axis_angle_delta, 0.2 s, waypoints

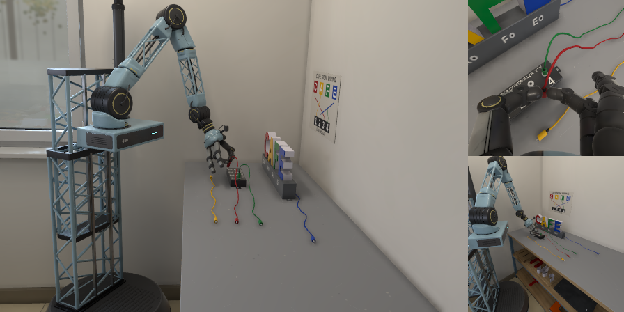R 465 348 106, 63 -6 -77, -16 -99 -5, 6, tips 0 -18 159, 30 95 176, 0 11 161, -30 95 176. Base. Camera 1334 -1477 630, -41 88 -24, 90 43 4

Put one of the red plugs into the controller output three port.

position: 2.4 2.9 -0.4; rotation: -0.34 -0.92 0.18 14.9; gripper: 0.0; thumb: 0.0 1.7 -1.1; index: 0.0 -0.1 0.0; middle: 0.0 -2.6 -1.8; ring: 0.0 0.0 0.0
base: 0.0 0.0 -0.1
